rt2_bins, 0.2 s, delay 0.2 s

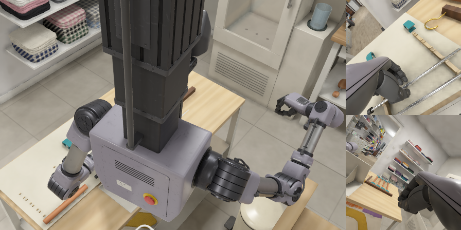R 602 -249 1143, 17 47 -87, 30 81 50, 0, tips 14 40 124, 21 50 125, 5 50 124, -12 41 60, -27 39 55. L 275 368 833, -7 -37 -93, -16 -91 38, 17, tips 15 -31 124, 22 -63 125, 5 -63 125, -11 -40 66, -27 -38 59. Base. Camera -573 -327 2231, 62 29 -73, 47 -88 5

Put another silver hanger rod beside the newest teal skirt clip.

0 128 128 128 128 128 128 255 128 128 128 128 128 128 128 128 128 128 128 128 128 128 128 128 128 128 128 128 128 209 128 127 128 128 129 128 128 129 128 128 128 128 128 128 128 128 128 128
